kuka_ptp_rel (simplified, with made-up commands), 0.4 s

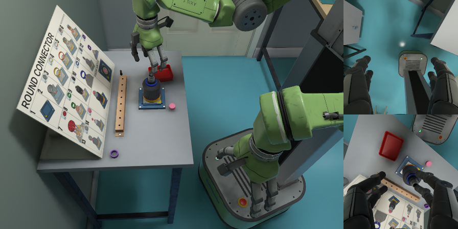R joints 11 -17 59 72 119 149 2, 458 -271 139, 0 0 -100, -27 96 0, 64, tips 18 -40 147, 18 40 147, -18 40 147, -18 -40 146. L joints 1 -41 83 72 118 151 -153, 403 201 176, 0 0 -100, 0 -100 0, 126, tips 18 74 147, 18 -74 147, -18 -74 147, -18 74 147. Torso joints 760. Base. Camera 667 343 749, -26 -52 -81, -92 40 4

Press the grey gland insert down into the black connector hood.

R: PTP_REL {A1 0.42, A2 0.87, A3 -3.05, A4 1.02, A5 2.12, A6 -2.62, A7 1.69}
